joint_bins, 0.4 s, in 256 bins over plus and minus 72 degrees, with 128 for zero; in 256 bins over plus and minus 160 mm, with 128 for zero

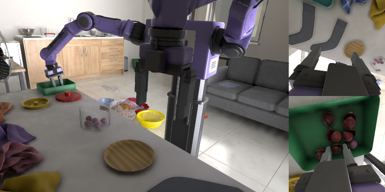R joints 120 55 -33 59 16 -63 57, 280 -731 820, -18 4 -98, -96 19 19, 36. L joints 132 12 21 62 2 -89 38, 625 240 1074, 0 0 -100, 0 -100 0, 94. Torso joints 760. Base. Camera 963 430 1234, -77 -54 -35, -58 81 5

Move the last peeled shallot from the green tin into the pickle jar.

143 125 114 142 127 134 122 99 128 128 128 129 128 128 128 255 128 128 128 128
